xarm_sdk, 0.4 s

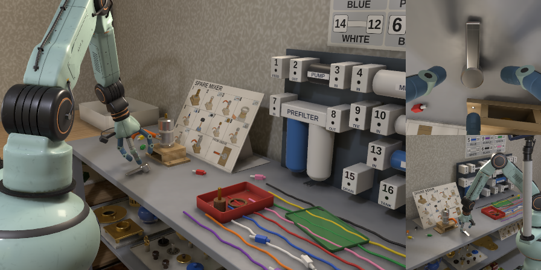R 390 271 60, 29 -16 -94, 57 82 4, 68, tips 0 -42 146, 36 21 146, -36 21 146. Base. Camera -345 -907 547, 63 72 -29, 75 -66 -1
arm.set_servo_cartesian([390.0, 271.1, 60.2, 177.5, 19.2, 144.2])
arm.set_gripper_position(405)
arm.move_thumb(0.0, -41.8, 146.3)
arm.move_index(36.1, 21.1, 146.2)
arm.move_middle(-36.4, 21.0, 146.4)
base.move(0.0, 0.0, 0.0)

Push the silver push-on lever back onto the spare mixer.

arm.set_servo_cartesian([393.7, 269.0, 51.7, 177.1, 19.8, 144.0])
arm.set_gripper_position(406)
arm.move_thumb(0.0, -42.0, 146.4)
arm.move_index(36.4, 21.3, 146.2)
arm.move_middle(-36.0, 20.7, 145.7)
